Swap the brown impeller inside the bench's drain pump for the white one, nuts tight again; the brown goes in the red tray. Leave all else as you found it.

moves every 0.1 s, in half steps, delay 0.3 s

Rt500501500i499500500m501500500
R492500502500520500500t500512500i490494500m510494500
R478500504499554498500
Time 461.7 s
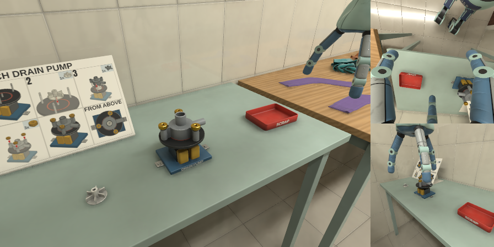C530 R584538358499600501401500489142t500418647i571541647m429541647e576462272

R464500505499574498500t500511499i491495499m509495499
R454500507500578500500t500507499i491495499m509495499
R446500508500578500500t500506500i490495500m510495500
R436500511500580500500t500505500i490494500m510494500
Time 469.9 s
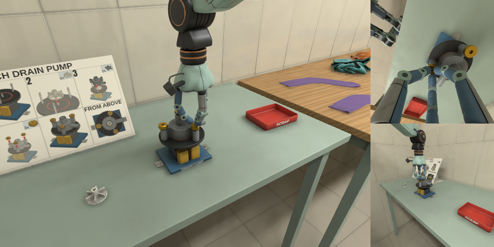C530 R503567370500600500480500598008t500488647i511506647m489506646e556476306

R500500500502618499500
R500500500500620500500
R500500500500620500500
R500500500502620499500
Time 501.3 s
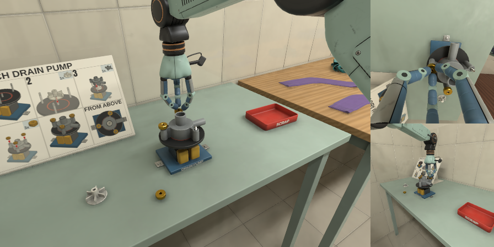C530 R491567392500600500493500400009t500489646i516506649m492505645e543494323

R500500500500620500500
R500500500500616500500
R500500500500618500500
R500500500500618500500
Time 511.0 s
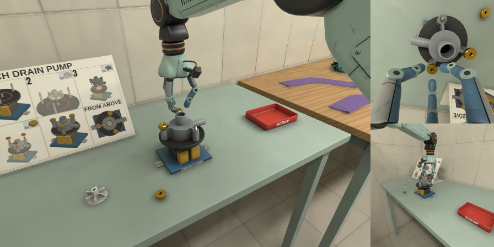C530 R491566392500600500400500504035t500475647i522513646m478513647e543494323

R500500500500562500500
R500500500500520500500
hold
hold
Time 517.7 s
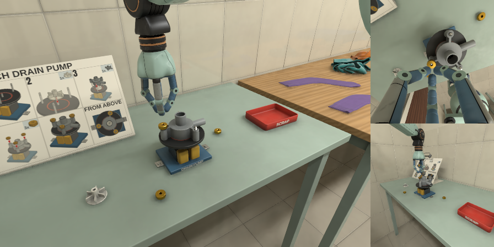C530 R481561372500600500586500450007t500488647i510506647m490506647e542485312

hold
hold
hold
R502518499
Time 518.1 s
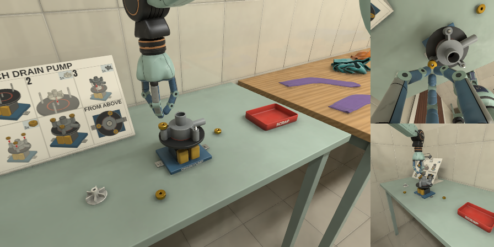C530 R481561372500600500585500448007t500488647i510506647m490506647e542485312

R502536499
R500542500
R500534500500492500500
R500518500500450500500
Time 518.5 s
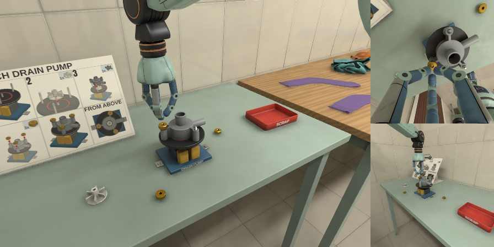C530 R481564372500600500585500448007t500488647i510506647m490506647e542485312

R500514500498406501500
R498514501498386501500m499502501
R498512501498378501500i501501501m499503501
R498512501498378501500
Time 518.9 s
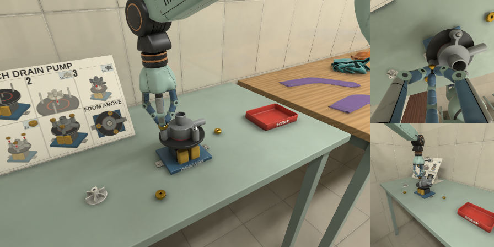C530 R481568372500600500598500480006t500488647i510505646m490504646e542486313

R498512501498380501500m498504501
R500512500500380500500
R499512498499380498500m499504502
R500512500498382499500i502501502
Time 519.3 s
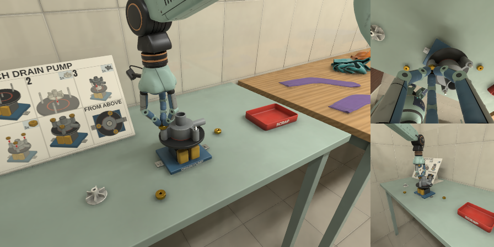C530 R481568372500600500583500556006t500488647i510506646m490504646e542486313

R500512500498380499500m499504502
R500512500498380499500m499505502
R500512500498380499500t500499499
R500512500498382499500i503501503m498506503
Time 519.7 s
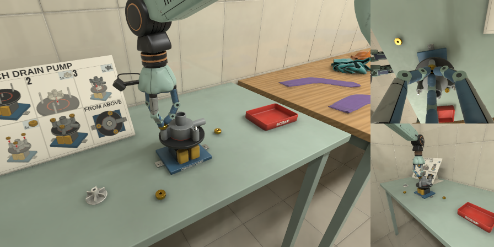C530 R481568372499600501508499600007t500488647i510506646m490504646e542486313

R500512500498382499500t500499500
R500512500498380499500t500500501
R501514502499378498500m498507503
R501514502499380498500t500501500
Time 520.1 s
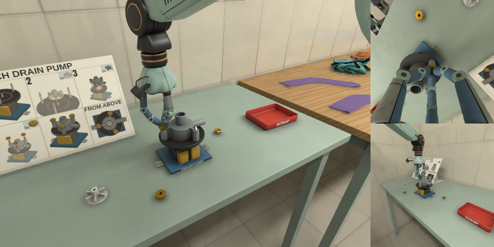C530 R481568372499600500420499560007t500487646i509506646m490505646e542486313

R501514502498380499500
R498514501498378499500i504501502m497506502
R498514501499382498500
R498514501500380500500m496506502
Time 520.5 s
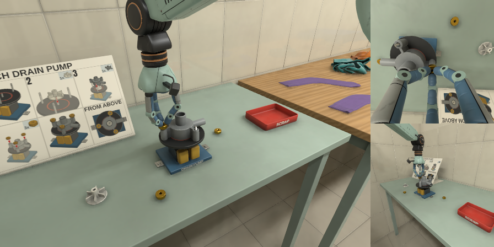C530 R481568372499600500401499486007t500488647i510506647m491506647e542486313

R498514501500380500500
R498514501499380498500
R498514501499380498500m496506502
R498514501498380501500m495506503
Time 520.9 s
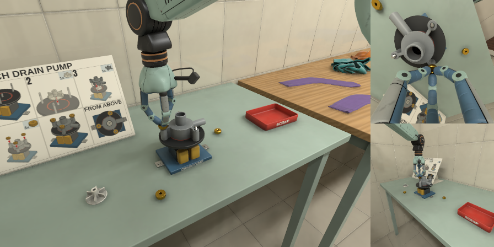C530 R481568372499600500460500409007t500488647i510506646m491506646e542486313

R500512500498390501500
R498502501500430500500i505500503
R498494501500482500500
R500494500500544500500i505500502
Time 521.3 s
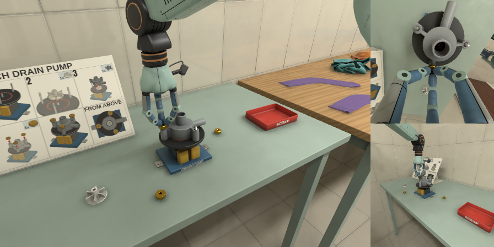C530 R481568372500600500535500406007t500488647i510506646m490506646e541486313

R500496500502594499500i502500500m501497499
R500498500502614499500i498500498m503495498
R500500500500616500500i497500498
R500500500500618500500i497500499
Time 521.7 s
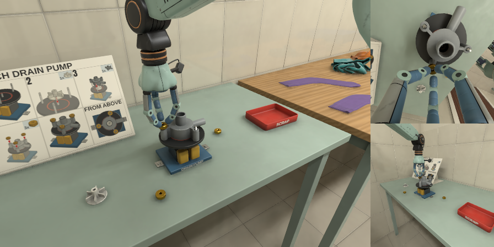C530 R481567372500600500530500405014t500488647i514506649m486512649e542486313

R500500500502618499500
R499500498502620499500
R500500500500618500500
R500500500500620500500
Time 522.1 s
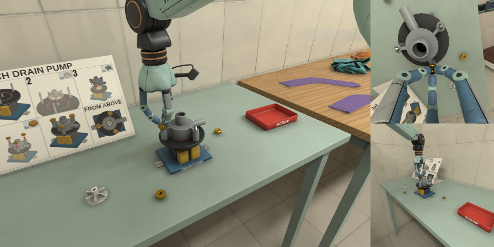C530 R481567372500600500436500423009t500488647i511506647m489507647e542486313

R500500500502618499500
R500500500502618499500
R500500500500618500500
R500500500500620500500
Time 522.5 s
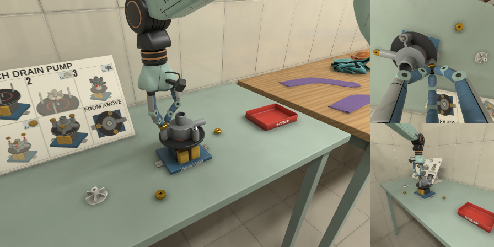C530 R481567372500600500400500502009t500488647i511506647m489507647e542486313

R500500500500618500500
R500500500502618499500
R500500500502620499500
R500500500502618499500
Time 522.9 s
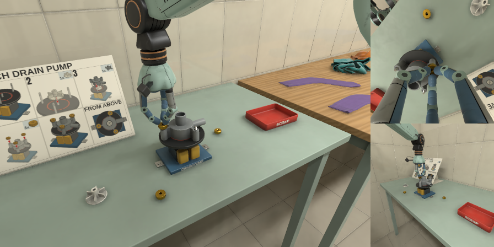C530 R481567372500600500439500579009t500488647i511506647m489507647e542486313

R500500500500616500500
R500500500501618502500
R500500500502620499500
R500500500502620499500
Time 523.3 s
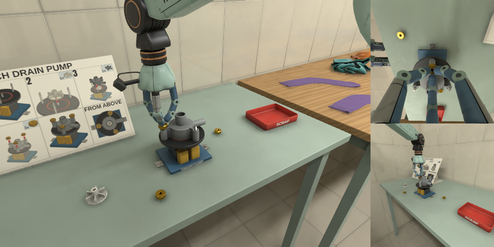C530 R481567372500600500523500597009t500488647i511506647m489507647e541486313

R500500500502616499500
R500500500502618499500
R500500500500620500500
R500500500500618500500
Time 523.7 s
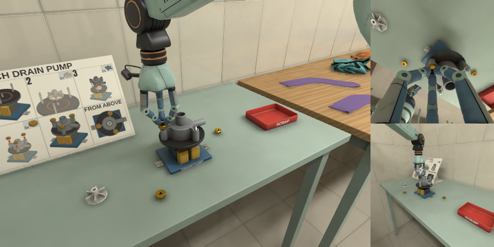C530 R481567372500600500591500542009t500488647i511506647m489507647e542486313

R500500500502612499500
R500500500502566499500
R500500500500522500500
hold
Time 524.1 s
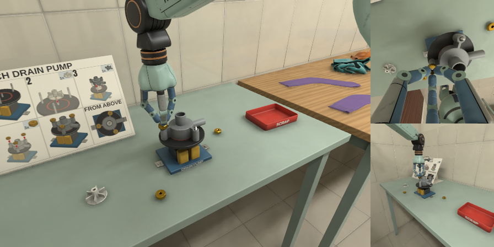C530 R481567372500600500590500456009t500488647i511506647m489507647e542486313

hold
R500510500
R499518498500492500500
R498514499500450500500
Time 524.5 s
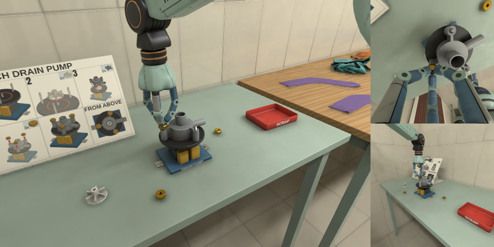C530 R481567372500600500585500448009t500488647i511506647m489507647e542486313

R498514501500406500500
R498514501498384501500
R498514501498378501500m501501500
R498514501498378501500
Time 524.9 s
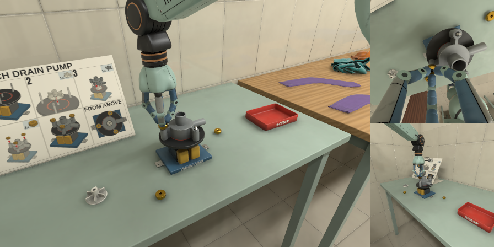C530 R481568372500600500595500470008t500488647i510506646m489505646e541486313

R498514501498380501500
R498514499498378499500
R498514499498380499500m502501501
R498512499498380501500i501499501
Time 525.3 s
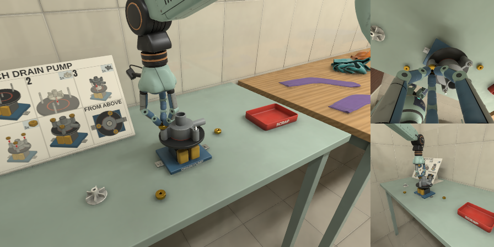C530 R481568372500600500576500565008t500488647i510506646m489505646e542486313

R500514500498380501500
R498514501498378499500
R498514499498380499500m502502501
R498514499498382499500
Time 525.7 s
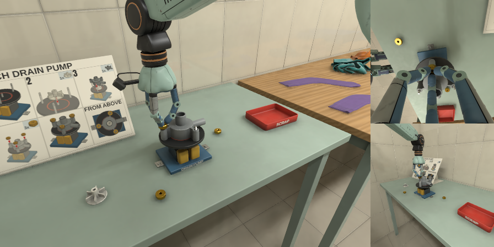C530 R481568372500600501508499600008t500488647i510506646m489505647e542486313

R499514498498380499500
R499514498498380499500m502503500
R499514498498380499500m502504500
R499514498498378499500i500501501
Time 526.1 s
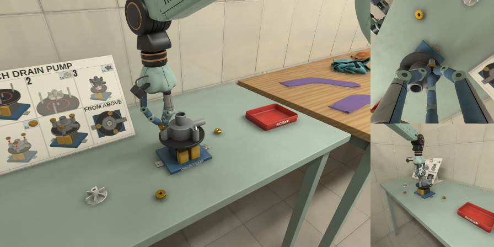C530 R481568372500600501420499560007t500488647i511505646m490505647e542486313

R500514500498378499500
R500514500498380499500
R500514500499380498500m501505501
R500514500499382498500
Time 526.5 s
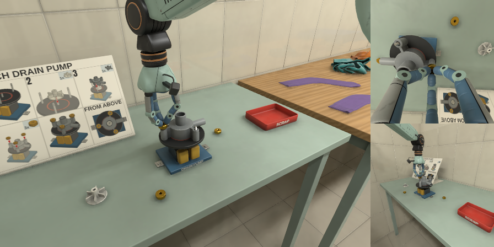C530 R481568372499600500403499475007t500488647i511505646m490505646e542486313

R500514500499378498500
R500514500498378499500
R498514501498380501500i500501501
R498514501500378500500m501505501
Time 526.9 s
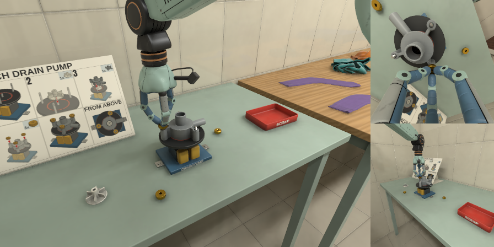C530 R481568372500600500459500409008t500488647i511506647m490505646e542486313

R498512501500388500500
R498504501500432500500
R498494501500482500500
R500494500500544500500m499502501
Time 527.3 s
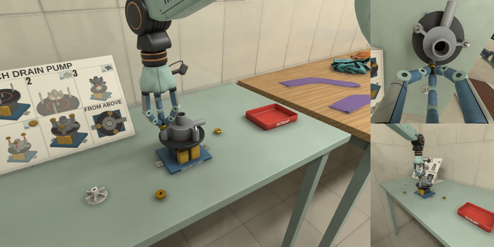C530 R481568372500600500544500410008t500488647i510506647m491507646e541486313

R500496500500594500500i500499500m499498500
R500498500502616499500i500499499m499496499
R500500500502618499500
R500500500500616500500
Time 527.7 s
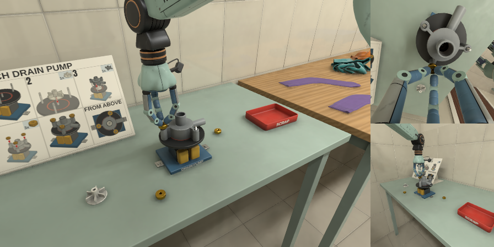C530 R481567372500600500520500402009t500488647i511507648m491510647e542486313

R501500502500616500500
R500500500502618499500
R500500500502618499500
R500500500500618500500
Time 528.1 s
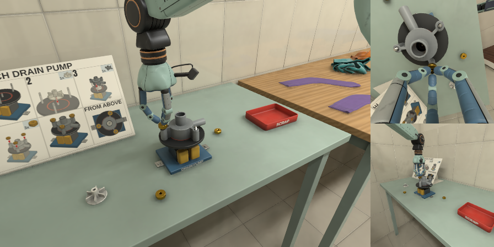C530 R481567372500600500436500423008t500488647i510506647m490506646e542486313

R500502500500618500500
R500500500500618500500
R500500500502618499500
R500500500502618499500
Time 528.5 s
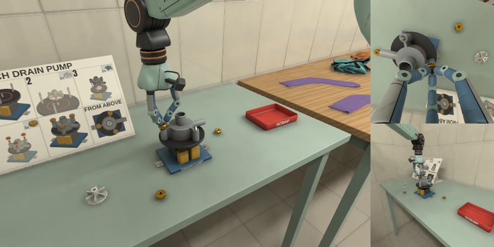C530 R481567372500600500400500502008t500488647i510506647m490506646e542486313

R500500500500620500500
R500500500500618500500
R500500500502616499500
R500500500502618499500
